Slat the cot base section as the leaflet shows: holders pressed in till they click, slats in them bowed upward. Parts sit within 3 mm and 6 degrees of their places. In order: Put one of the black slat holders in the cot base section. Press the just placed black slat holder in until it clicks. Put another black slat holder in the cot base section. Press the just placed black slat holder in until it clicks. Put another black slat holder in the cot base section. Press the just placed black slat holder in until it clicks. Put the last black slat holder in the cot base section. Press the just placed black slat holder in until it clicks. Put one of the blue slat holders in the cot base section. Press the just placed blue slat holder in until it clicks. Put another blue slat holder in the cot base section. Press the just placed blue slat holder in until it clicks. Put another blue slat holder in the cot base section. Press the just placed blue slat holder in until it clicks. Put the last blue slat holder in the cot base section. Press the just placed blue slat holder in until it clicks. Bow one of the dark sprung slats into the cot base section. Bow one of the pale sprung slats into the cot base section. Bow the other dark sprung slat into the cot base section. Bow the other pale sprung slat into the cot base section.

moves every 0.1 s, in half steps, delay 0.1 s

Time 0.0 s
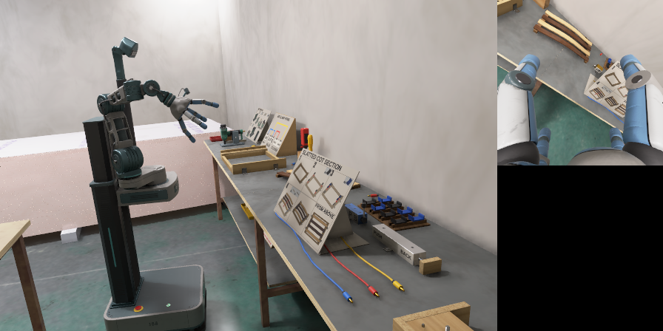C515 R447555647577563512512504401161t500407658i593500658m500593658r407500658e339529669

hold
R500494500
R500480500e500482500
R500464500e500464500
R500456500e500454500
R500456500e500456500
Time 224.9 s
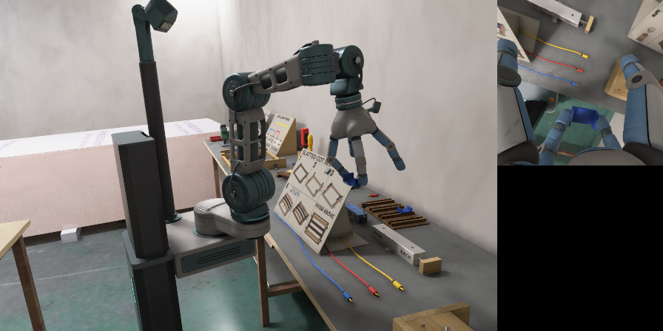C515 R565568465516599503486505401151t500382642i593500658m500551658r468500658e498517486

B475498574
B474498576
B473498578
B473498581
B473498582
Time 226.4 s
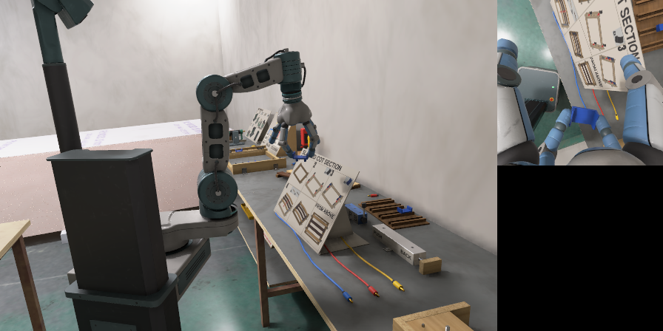C515 R535568536508599514567505426151t500382642i593500658m500551658r468500658e476517498

B485499543
B488499537
R500500500 B490499532
B492499524
B495499516
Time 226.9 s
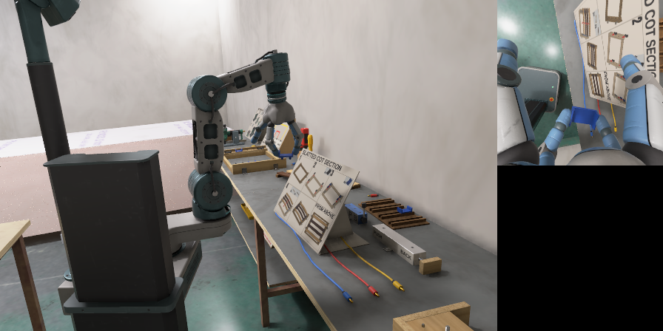C515 R523568544506599515578505438151t500382642i593500658m500551658r468500658e471517498

R502500499
hold
hold
hold
B501500500
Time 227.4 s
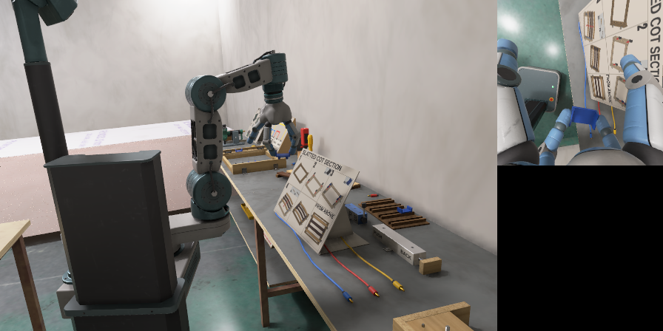C515 R521568545506599516580505440151t500382642i593500658m500551658r468500658e471517498

B504500501
B509500502
B516500505
B522500508
B528500511
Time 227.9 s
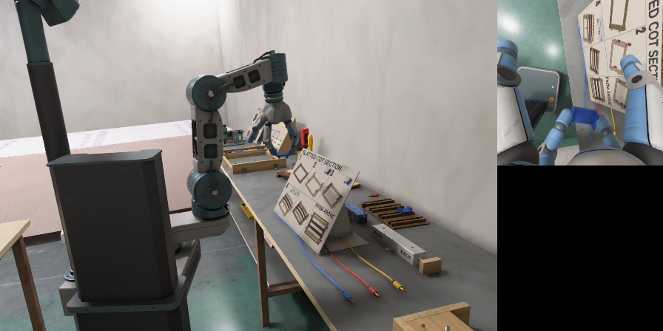C515 R522568549506599516579505439151t500382642i593500658m500551658r468500658e471517502

B534501513
B539501514
B544501514
B549501514
B554502516
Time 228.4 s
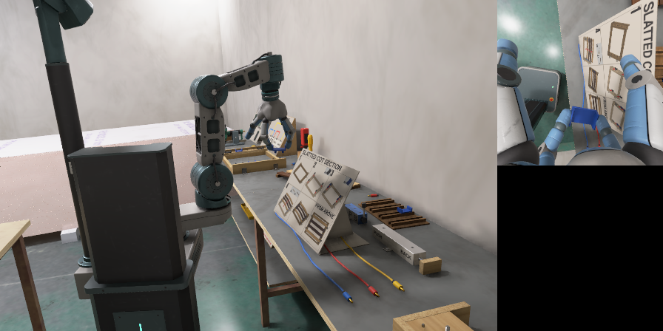C515 R520568572505599516582505442151t500382642i593500658m500551658r468500658e470517523

B558502516
B561502515
B564502514
B567502515
B569502514
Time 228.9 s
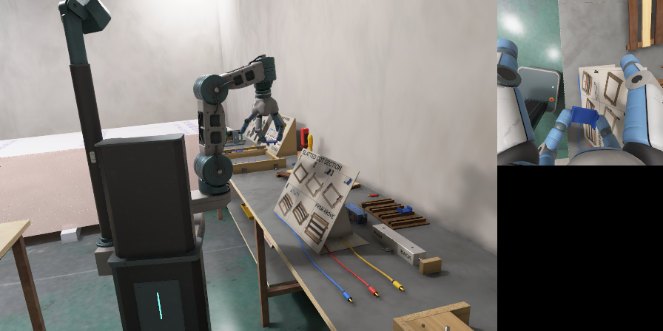C515 R514568609504599516585505447151t500382642i593500658m500551658r468500658e468517557

B571502515
B572502515
B573501515
B573501515
B572502517
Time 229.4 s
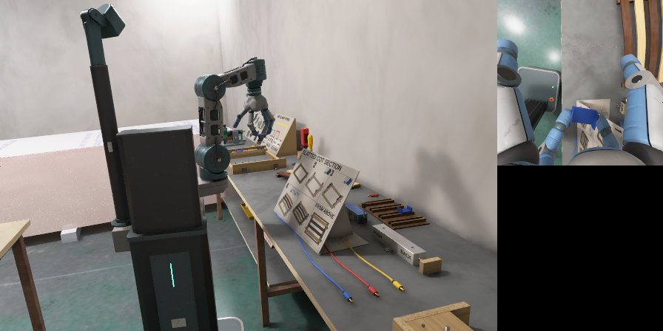C515 R505568654503599516588505453151t500382642i593500658m500551658r468500658e462517599

B571502517
B570501514
B569501513
B566501515
B562501515
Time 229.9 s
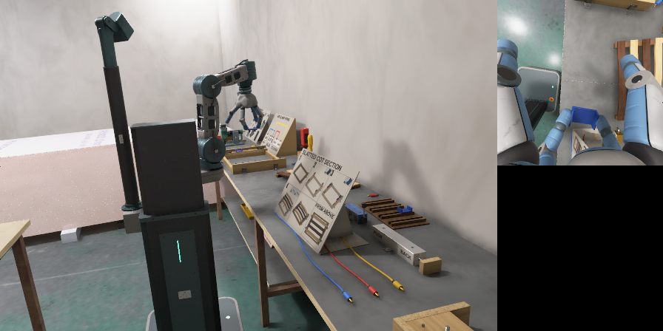C515 R494568697502599517591505458151t500382642i593500658m500551658r468500658e455517640

B559501513
B556501513
B551501512
B546501510
B542501508
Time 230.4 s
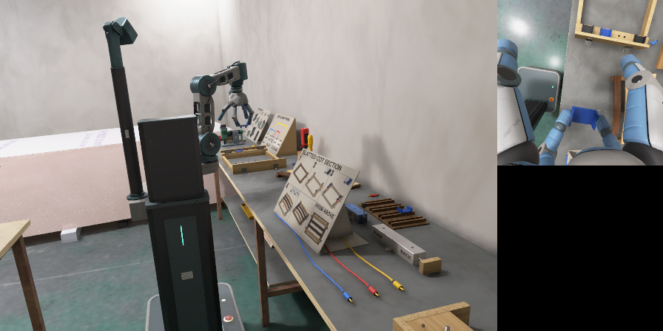C515 R482568733501599516593505463151t500382642i593500658m500551658r468500658e446517673

B537501507
B531501506
B524500504
B518500503
B513500503
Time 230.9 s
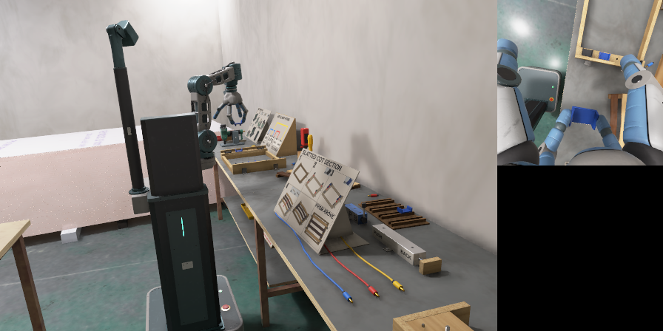C515 R475568753501599516594505466151t500382642i593500658m500551658r468500658e440517692

B507500503
hold
hold
hold
hold
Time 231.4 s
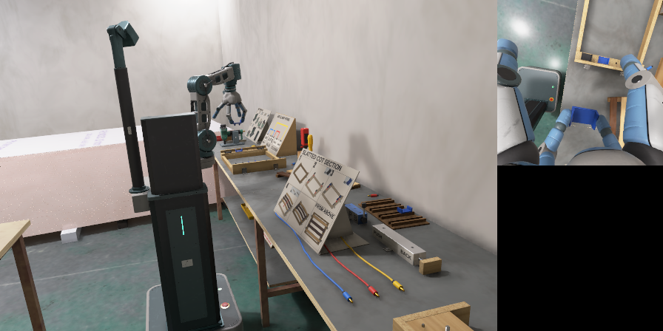C515 R474568756501599517594505466151t500382642i593500658m500551658r468500658e439517696

hold
hold
R519510522
R541524544
R555540560
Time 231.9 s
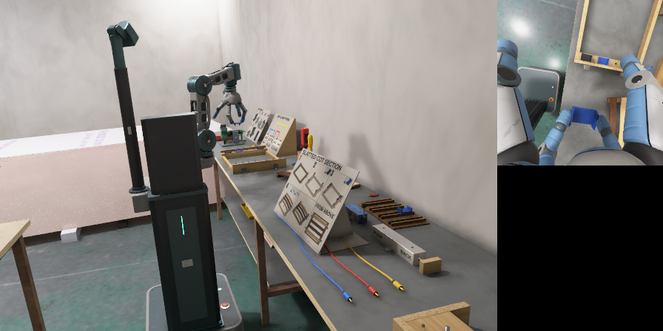C515 R475568758501599517594505466151t500382642i593500658m500551658r468500658e439517697

R561546562
R564554561501502497500
R564562561
R559570559500502496500
R556574556500502496500
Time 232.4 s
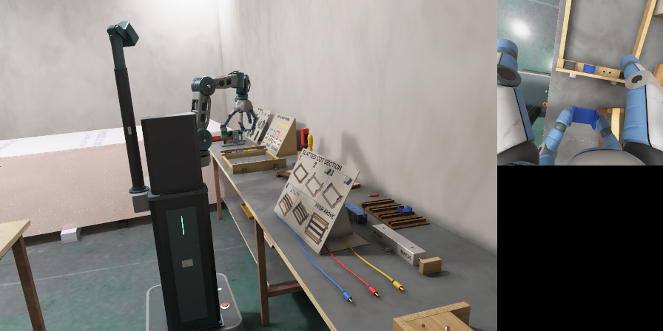C515 R490582774499599516594507466151t500382642i593500658m500551658r468500658e443519712

R551578553
R549582550
R547586548
R544588547501502497500
R540590542
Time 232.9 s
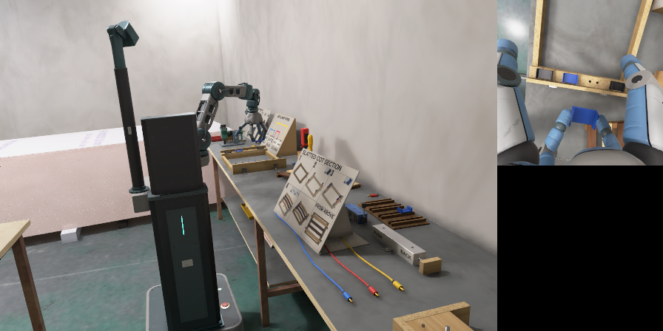C515 R503603787500599516594506465151t500382642i593500658m500551658r468500658e454527726

R536588538
R525576527
R515562516
R505546509
R503532503
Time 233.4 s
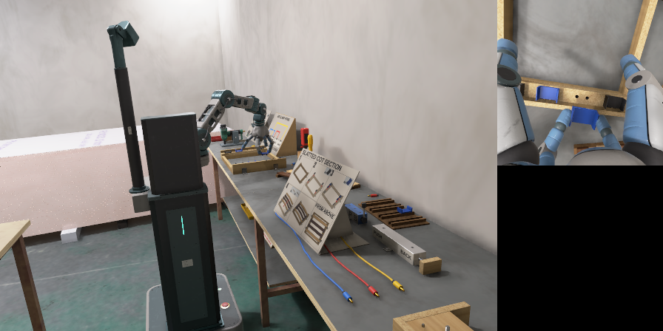C515 R511624796500599516593505465151t500382642i593500658m500551658r468500658e463538736

R500516500
R500504500
hold
hold
R493512509501492497500
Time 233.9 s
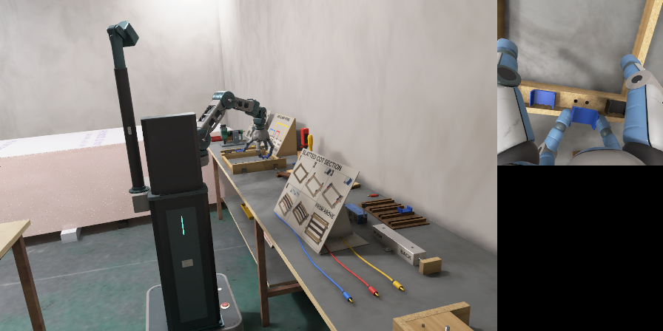C515 R511628796501599516593505464151t500382642i593500658m500551658r468500658e464539737

R489522515500486496500
R491526514499490496500
R496522506
R500518500
R500514500
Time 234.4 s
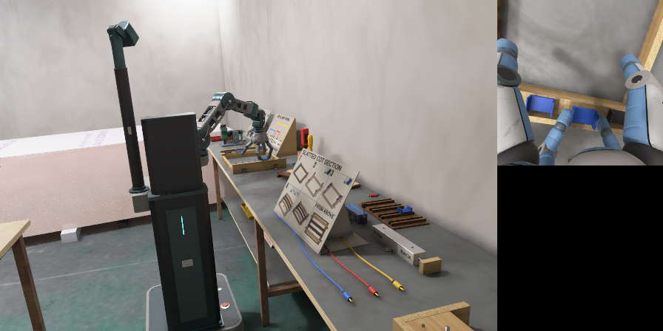C515 R509633798502599516596503471151t500382642i593500658m500551658r468500658e463541739

R500514500
R500514500
hold
hold
hold
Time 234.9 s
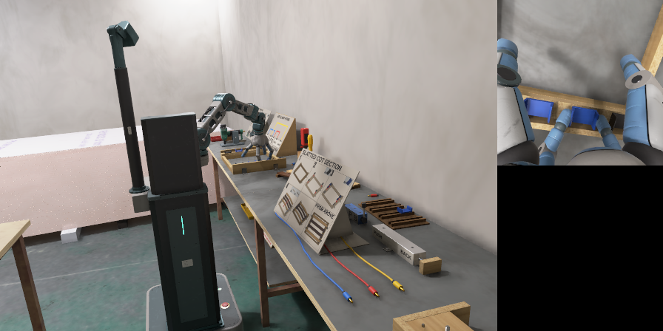C515 R510637798502599516595503470151t500382642i593500658m500551658r468500658e464542740

Rm500508500r490500500
Rm500514499r490500499
Rm500517499r491500499
Rm500510499r491500499
Rm500498500r493500501
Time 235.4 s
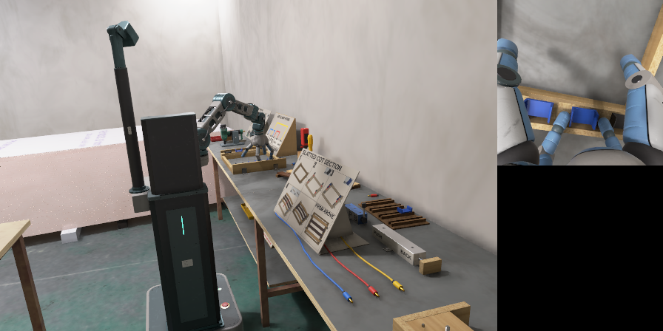C515 R509636799502599516596503471161t500382642i593500658m500563658r461500657e464542740

Rm500493501r493500502
Rm500492501r494500503
R500502496r497500503
Rr498500503
hold
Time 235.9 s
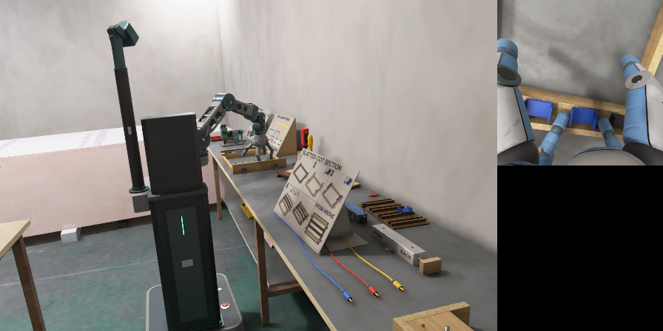C515 R509636799502599516596503471158t500382642i593500658m500559658r459500658e464542740

Rr497500501
Rr496500500
Rr495500498
R501490497r494500497
R501468497r494500497
R493458498502502506500r495500499
R478468498505504518500m500500499r501500501
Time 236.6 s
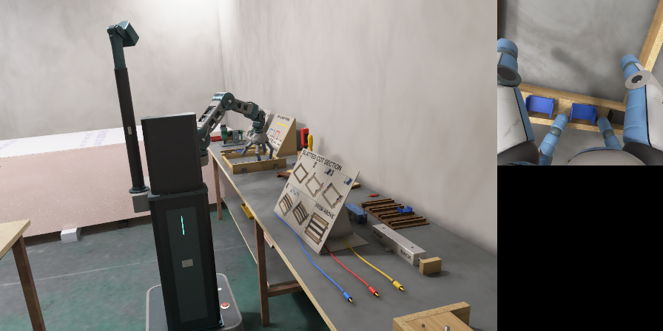C515 R509632798502599516595503470157t500382642i593500658m500558658r456500656e463541739

R466480496506508526500r503500502
R463484493507508529500r504500501
R470496494505506524500
R485518495
R496530500
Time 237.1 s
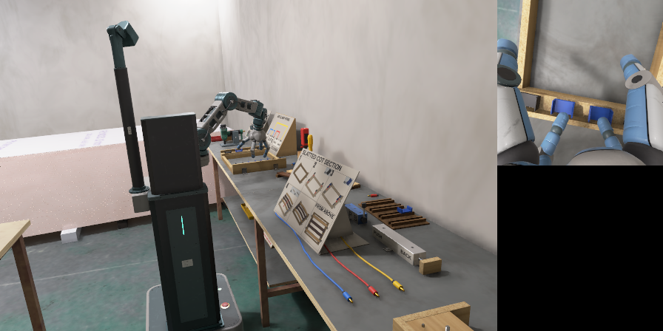C515 R501628797484597520591522465157t500382642i593500658m500558658r458500657e467541735

R498530501501500502500
R500528500
R502530499
R498528501
Rm500507502
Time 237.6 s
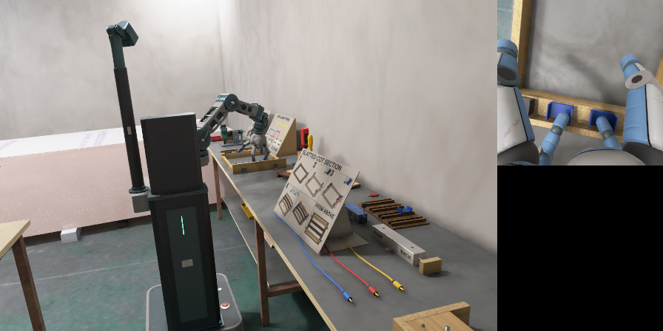C515 R502634797485597521591522465153t500382642i593500658m500553656r459500657e468543736

R494522502m500508502
R493520503m500508502
hold
R493516503m500508502
R494500502
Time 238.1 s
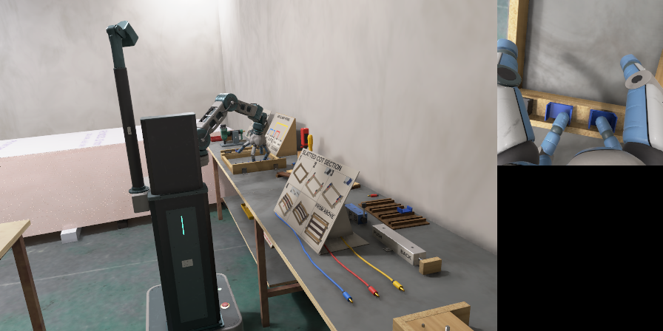C515 R502635797486597520591520464152t500382642i593500658m500553656r459500657e467542737

R494480502
R499462498m500507502
R496450495m500503501
R473440487501492502500m500499500
R446432478502484499500m500497499
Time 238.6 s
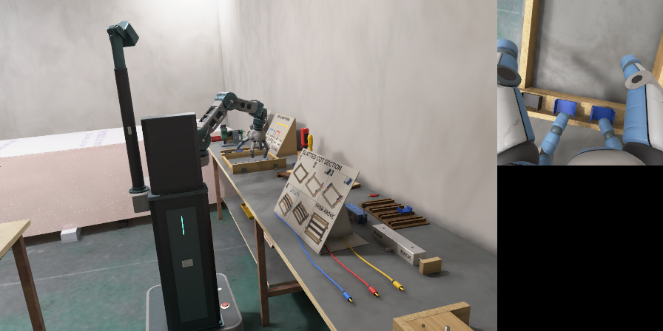C515 R501626797484596521591523465161t500382642i593500658m500561658r459500657e467541735

R418436465501478497500e441432458
R399446455501474497500m500498500e428432453
R391456450499470498500
R387458451499468498500
R387458451499468498500
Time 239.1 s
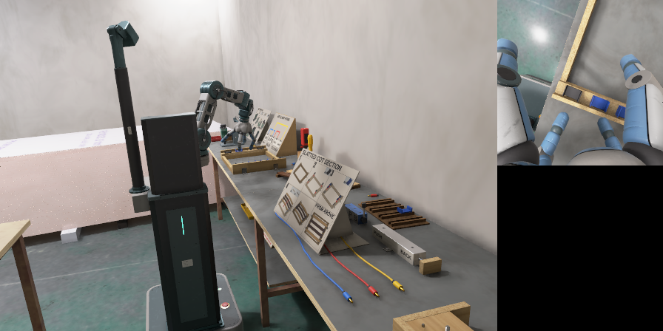C515 R477612786482597518597520487158t500382642i593500658m500558658r459500657e451525724

R390456448499470498500
R388456449499470498500
R388458449499468498500
R388458449499468498500
R390458448499468498500e436502428
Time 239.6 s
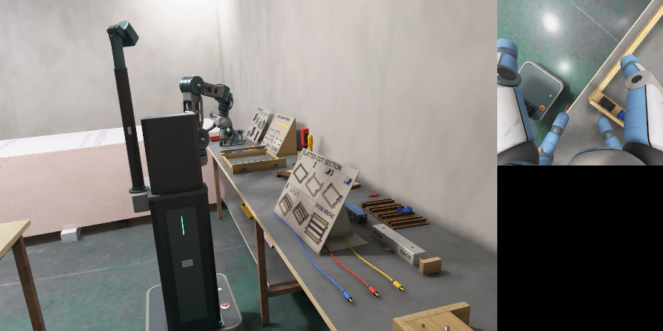C515 R449600773481597514598517514158t500382642i593500658m500558658r459500657e429517708

R390458448501468497500e444510427
R392458447501468497500e450514431
R389458446499468498500e459518439
R392458447499470498500
R410464455499474498500
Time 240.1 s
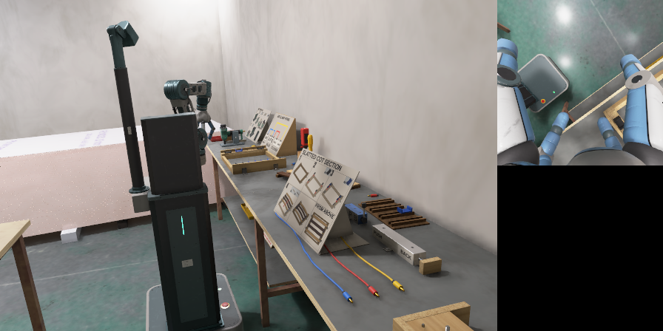C515 R420589759482598511591513540157t500382642i593500658m500558658r459500657e413520688

R429472465500478500500
R450482476498484501500
R466490483499488503500
R482496492499494503500
hold
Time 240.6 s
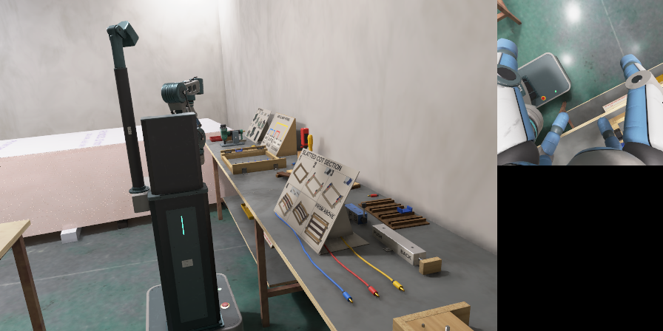C515 R406583751481598509584511554157t500382642i593500658m500558658r459500657e411523681

hold
hold
R498500501 B499500499
B494500497
B488500496
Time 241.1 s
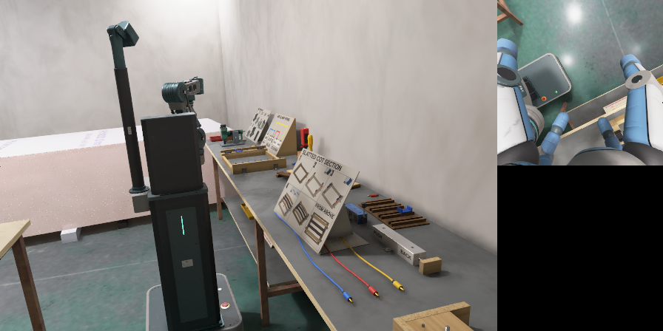C515 R405583751481598508584512554157t500382642i593500658m500558658r459500657e412522682

B481500494
B474500492
B468500490
R501498497 B462500488
B457501485
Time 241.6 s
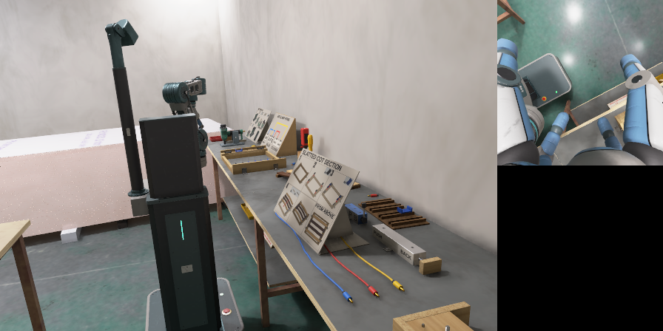C515 R411583738481598509585512551157t500382642i593500658m500558658r459500657e415522670

B452501484
B447501484
B442501484
B438501481
B435501480
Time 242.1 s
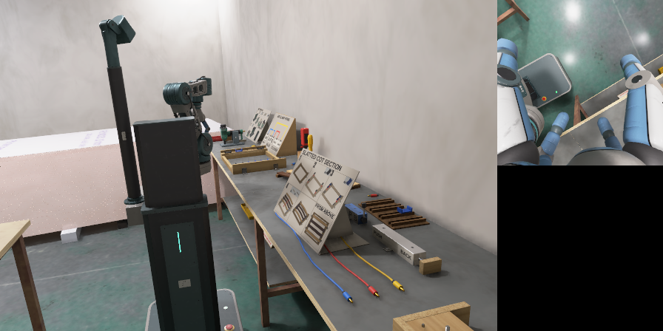C515 R423583709482598510588512546157t500382642i593500658m500558658r459500657e422522643

B433501479
B431501478
B429502478
B428502477
R502500499 B427502479
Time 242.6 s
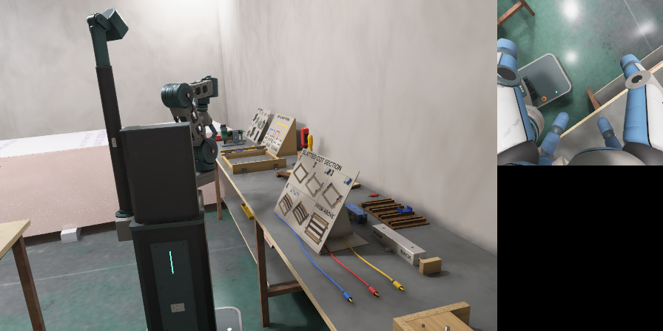C515 R436583671483598512592512538157t500382642i593500658m500558658r459500657e430522605

R500500500 B428501479
B429501479
B431502478
B433502478
B435501481
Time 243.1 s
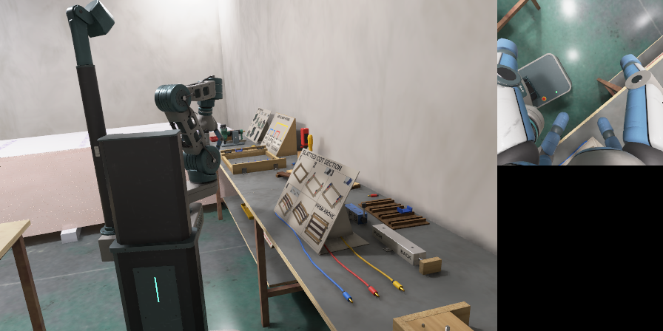C515 R446583630484598513595512530157t500382642i593500658m500558658r459500657e434522565

B438501483
B443501482
B447501483
B451501486
B457501487
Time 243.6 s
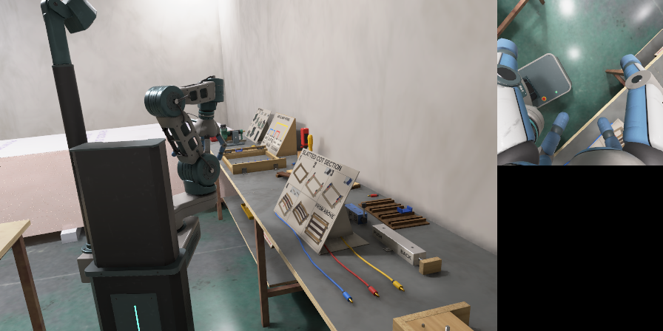C515 R451583596485598514596512524157t500382642i593500658m500558658r459500657e435522531

B463501489
B468500491
B474500494
B481500494
B488500495
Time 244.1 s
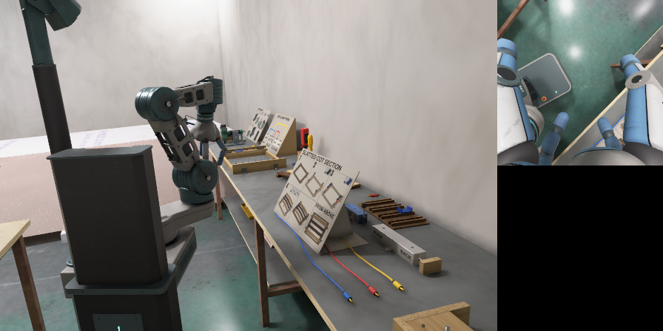C515 R453583577485598515597512520157t500382642i593500658m500558658r459500657e434522511

B494500497
hold
hold
hold
B501500497
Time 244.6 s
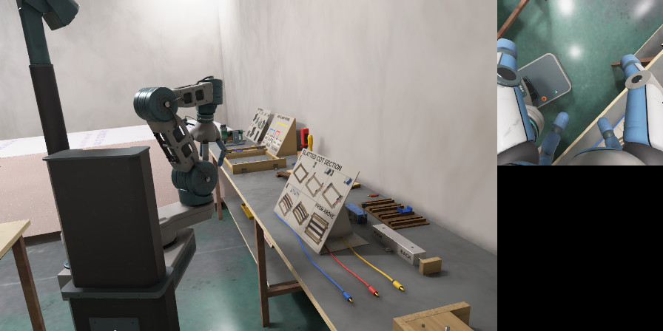C515 R453583574485598515597512520157t500382642i593500658m500558658r459500657e434522507

B503500491
B507500482
B510500473
B513500464
R501500499 B516499456
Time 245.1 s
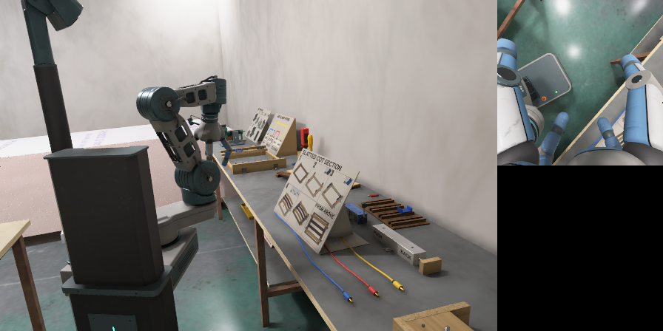C515 R459583575486598516598512514157t500382642i593500658m500558658r459500657e435522509

B519499449
B521499444
B523499439
B526498432
B528498427
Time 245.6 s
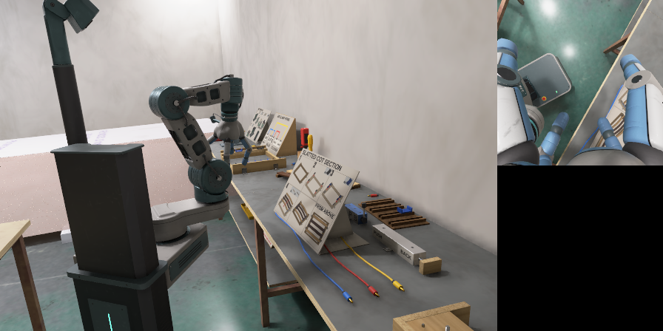C515 R479583576490598518599512493157t500382642i593500658m500558658r459500657e441522516

B529498424
R501500498 B530498421
B530497418
B531497417
B531497419
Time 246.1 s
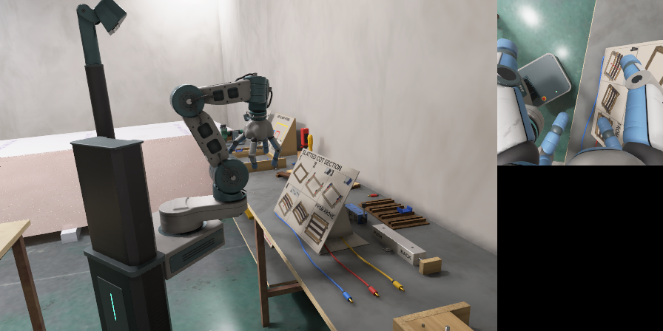C515 R507583569496598520592512464157t500382642i593500658m500558658r459500657e453522523

B531497421
B530497422
B529497424
B528498428
B527498432
